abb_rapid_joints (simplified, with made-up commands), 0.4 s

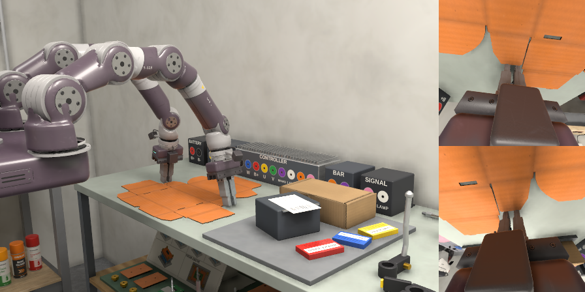R joints -13 65 15 62 -19 42 -69, 554 -129 15, 1 -23 -97, 99 11 -1, 10. L joints -3 60 18 69 -23 36 -71, 538 219 15, 0 23 -97, -100 5 1, 10. Torso joints 800. Base. Camera -245 -1219 464, 56 80 -21, 81 -58 -3
T_ROB_R: MoveAbsJ [-12.7,64.9,14.9,62.0,-19.4,42.0,-69.0], v10, fine, tool0;
T_ROB_R: g_MoveTo 10.4;
T_ROB_L: MoveAbsJ [-2.6,60.0,18.0,69.1,-23.2,35.6,-70.8], v10, fine, tool0;
T_ROB_L: g_MoveTo 9.5;
Set_torso [800.2];
Set_base [0.0,0.0,0.0];

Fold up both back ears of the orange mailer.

T_ROB_R: MoveAbsJ [-13.8,55.0,23.2,70.7,-31.6,27.4,-54.2], v100, fine, tool0;
T_ROB_L: MoveAbsJ [-3.3,50.3,27.1,75.8,-38.1,22.1,-53.4], v100, fine, tool0;
T_ROB_L: g_MoveTo 9.9;
Set_base [0.1,0.0,0.0];
